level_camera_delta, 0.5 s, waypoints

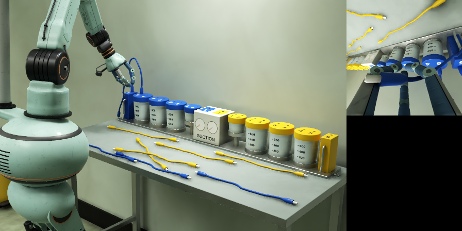R -196 449 2141, 54 84 2, 6 -7 100, 9, tips 0 -13 146, 9 6 146, -11 7 147. Base. Camera 676, 0 27 96, 100 0 0

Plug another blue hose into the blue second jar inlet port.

R484493468500500500501t500500501i501501500m500501500 B500500500
